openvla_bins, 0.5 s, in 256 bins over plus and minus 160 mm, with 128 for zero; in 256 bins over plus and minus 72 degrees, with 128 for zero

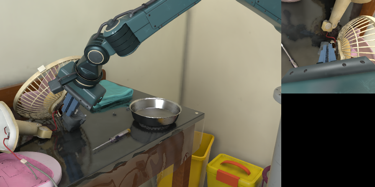R -182 40 878, -43 61 66, -76 -64 9, 5. Camera 426, 4 -94 -35

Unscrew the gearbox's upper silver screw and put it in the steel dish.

126 128 129 99 168 172 16
